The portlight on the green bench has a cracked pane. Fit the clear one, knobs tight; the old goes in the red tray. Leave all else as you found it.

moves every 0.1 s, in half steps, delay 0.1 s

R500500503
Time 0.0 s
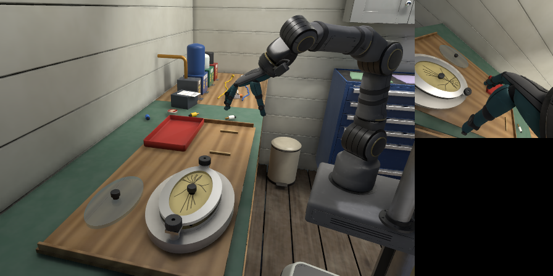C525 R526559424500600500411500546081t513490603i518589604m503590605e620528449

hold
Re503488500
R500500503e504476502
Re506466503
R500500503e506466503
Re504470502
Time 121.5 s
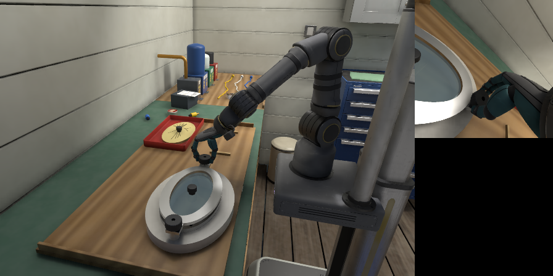C525 R501606441500600500408500540030t513518604i518561605m503561605e590521460

hold
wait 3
R500500503500498500500t501513497i499491498m500496499
R501498501t500502500i500498500m500499500
R504494499t500499500i500501500m500501500
R508492500t500499500i500501500m500501500
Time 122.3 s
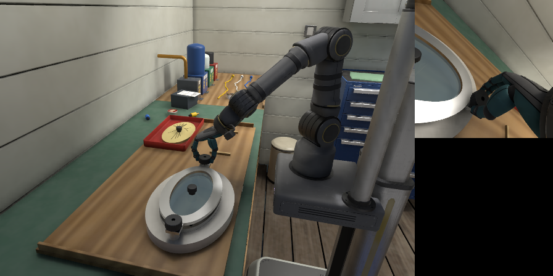C525 R501605441500600500408500539033t513517605i519563606m503563605e590521460

R519494515t500498500i500501500m500502500
R530496530t500497500i500501500m500501500
R547498528t500494500i499502499m500504499
R559498511i498499499m500503500
R558498480i498496499
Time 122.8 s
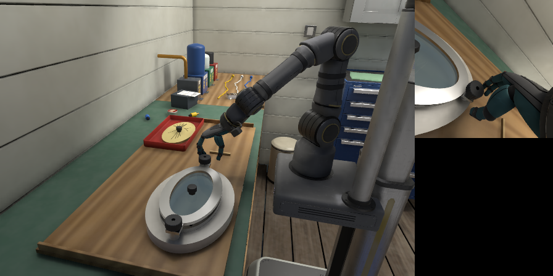C525 R509605445500600500408500540045t513512605i518573605m503568605e598521463

R546498455i499493500
R520500433i500493500
R492500426i501495500
R460502444t499500500i501499500
R436502469i501501500
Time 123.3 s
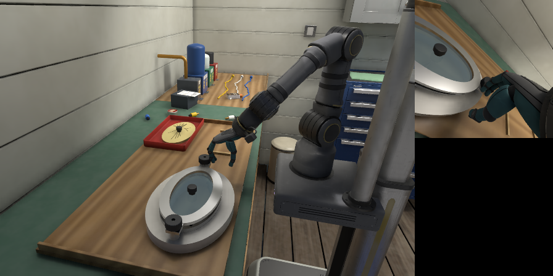C525 R511604432499600500408499540041t513511605i517565605m503564605e596521461

R432504505i501502500m502504500
R440504535m501506501
R466504558m500508501
R490502566500500500500m499508501
R515502564
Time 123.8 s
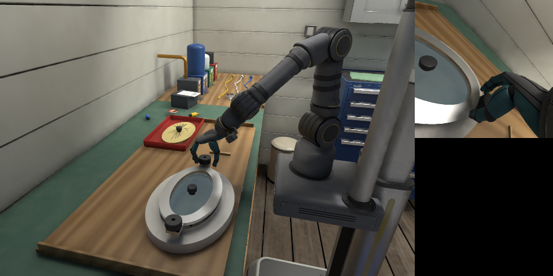C525 R501605438500600500408500539045t512511605i518567605m505571605e590521460

R530498551
R545500532m499498500
R556500511m499497500
R556500481i500495500
R545500454i500493500m500498500
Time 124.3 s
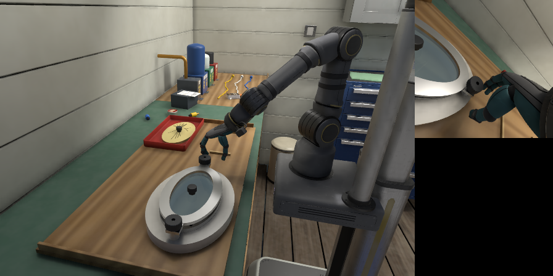C525 R511605444500600500408500539047t512511605i517572605m503569605e601521463

R519500434i501492500
R489500426
R459500446i501500500
R438502467i500502500
R432504502i500503500m501505501
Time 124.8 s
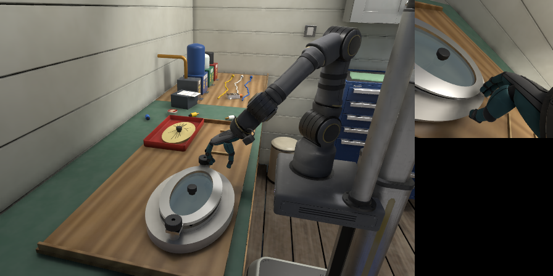C525 R509604431499600500408499539040t512511605i518566605m503562604e593521460

R442504534m501507501
R465504556m500508501
R490502566m499508501
R514502566m499505501
R530500554m499501501
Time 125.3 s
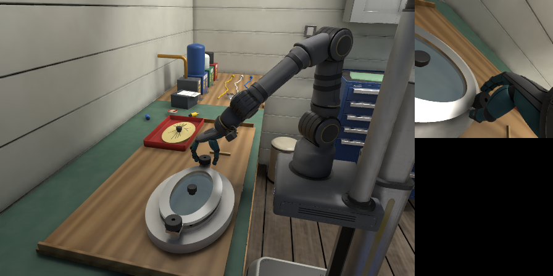C525 R503605442500600500408500539047t512511605i518569605m504572606e592521460

R544500533m499498500
R556500511i499497500m499496499
R555500480i499495500
R545500454m500498500
R520500433i501493500
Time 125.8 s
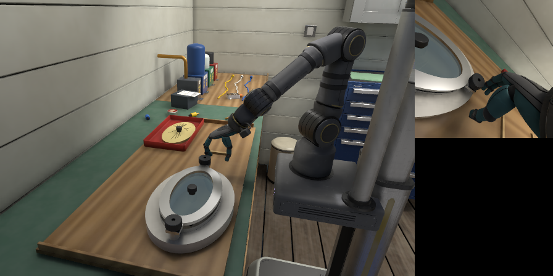C525 R513605442500600500408500540045t512511605i516569605m503568605e602521463

R491500427i501496500
R459500446i501500500
R436500469i501502500
R430504504
R440504535m501507501
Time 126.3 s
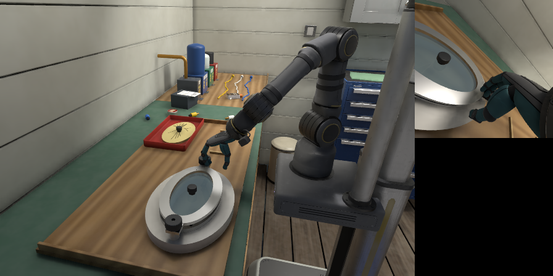C525 R506605431500600500408499539041t512511605i518567605m504562604e591521459

R465504556m500508501
R490502566m499509501
R515502564m499505501
R530500554m499501500
R545500532i499499500m499498500
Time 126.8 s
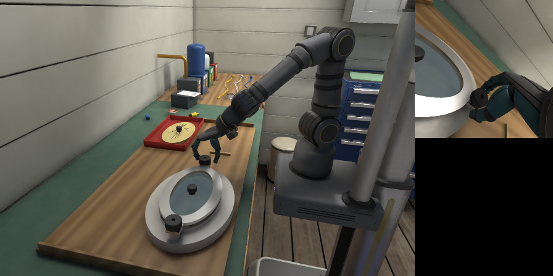C525 R505605444500600500408500539048t512511605i519571605m504572606e594521461

R556500511i499496500m499496500
R555500480
R545500454i500493500
R519500434i501493500
R491500427i501495500
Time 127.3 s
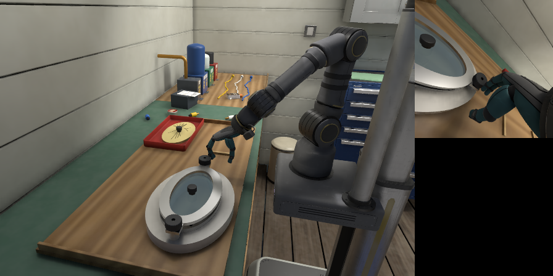C525 R514605439499600500408499539043t512511605i517566605m503568606e601521462

R459500446i501500500
R436500469i500502500
R430502504m501505500
R439504534m501507501
R465504556m500509501
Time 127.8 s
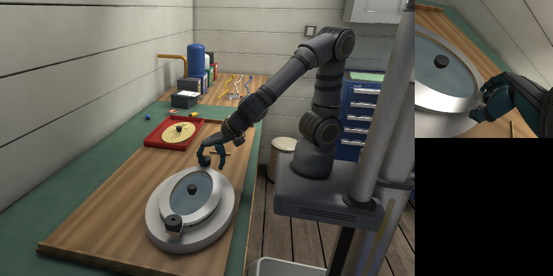C525 R502605433500600500408500539042t512511605i517567605m505565605e589521458

R488502565m499509501
R503500548
Rm499500500
Rm500497500
hold
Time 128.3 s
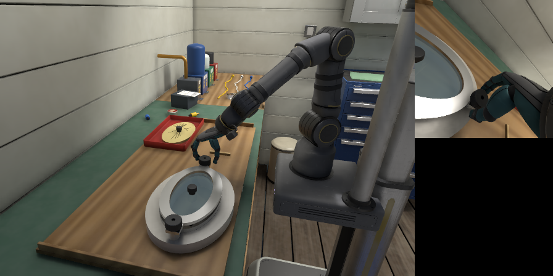C525 R502605441500600500408500539046t512511605i518568605m504571605e591521460

Ri500499500m500497500
R501500504
R512500519
R524500532
R545500529
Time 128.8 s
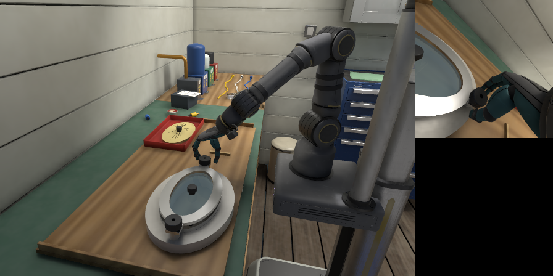C525 R504605443500600500408500539045t512511605i518570605m504568605e594521460

R558500510i500496500
R558500480e540502515
R545500454i501494500e518502511
R517500433i501494500
R491500427i502496500
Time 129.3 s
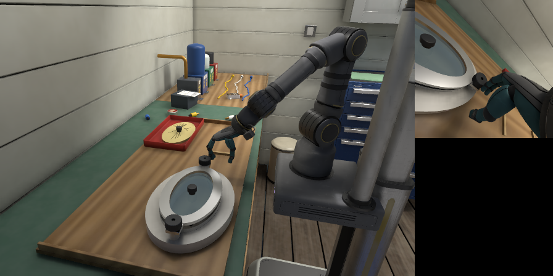C525 R514605438499600500408499539043t512511605i518566605m504568605e601521462

R459502446i500501500
R438502470
R432504505
R439504534m500506501
R465504556i500501500m500509502
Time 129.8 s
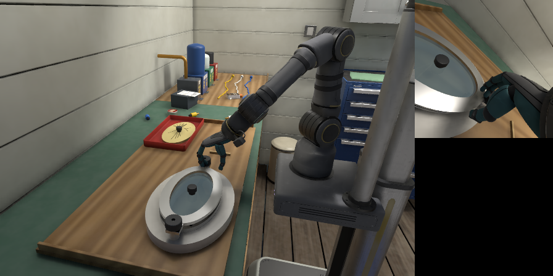C525 R503605432500600500408499539040t512511605i518567605m505561604e589521459

R486504564t500502500i500498500m499506502
R497506557t501506500i500496500m498501501
R497506532t501514498i500491499m498490498
R492506510t502522495i499486497m499488497
R494506505t502526492i499482496m500488497
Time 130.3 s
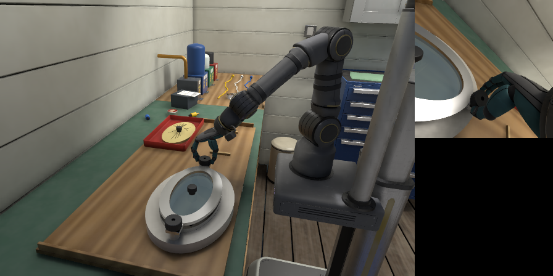C525 R501606441500600500408500539031t513518604i518562605m503562604e590521460

Rt502525492m500491498
Rt503528490i499482495m501489497
Rt503529490m501489498
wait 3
R498504504500514500500
R498504504500530500500
